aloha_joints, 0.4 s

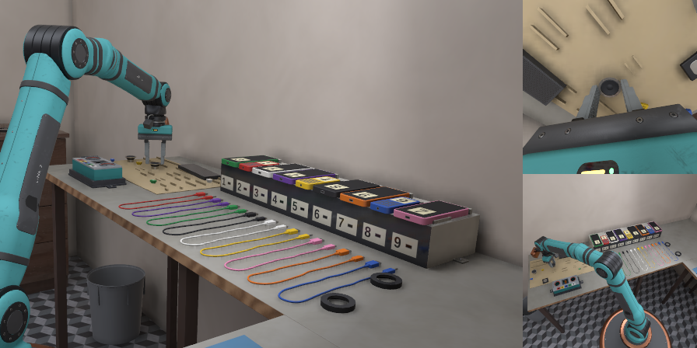R joints -60 22 85 0 73 -22, 466 696 29, 0 -1 -100, -99 15 0, 39. Camera 289 -1100 360, 29 94 -20, 96 -29 5
[-1.044, 0.385, 1.478, -0.003, 1.280, -0.376, 0.35]

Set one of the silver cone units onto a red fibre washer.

[-1.057, 0.352, 1.483, -0.009, 1.304, -0.352, 0.32]
